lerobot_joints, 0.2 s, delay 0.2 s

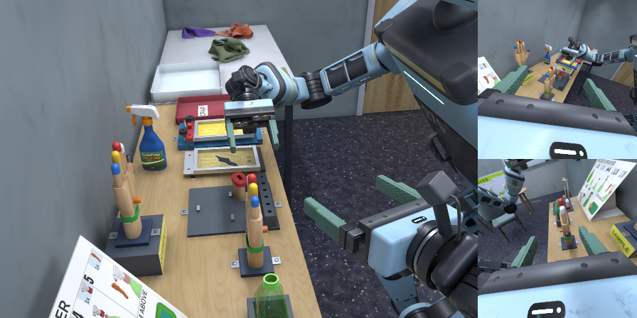R joints 77 36 -40 105 -72 60 -49, 507 -44 197, -2 96 -29, 100 2 0, 80. L joints 37 40 35 125 -61 78 -40, 414 308 305, 40 -91 -8, -91 -40 -6, 110. Torso joints 292. Base. Camera 574 744 636, -4 -86 -51, -100 7 -5
{"right_j1.pos": 77.3, "right_j2.pos": 35.8, "right_j3.pos": -39.8, "right_j4.pos": 105.4, "right_j5.pos": -71.7, "right_j6.pos": 60.3, "right_j7.pos": -49.0, "right_grip.pos": 73, "left_j1.pos": 37.0, "left_j2.pos": 39.8, "left_j3.pos": 34.6, "left_j4.pos": 125.2, "left_j5.pos": -61.1, "left_j6.pos": 78.1, "left_j7.pos": -39.8, "left_grip.pos": 100, "t1.pos": 292.2, "forward.pos": 0.0, "left.pos": 0.0, "turn_left.pos": 0.0}

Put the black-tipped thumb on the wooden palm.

{"done": true}
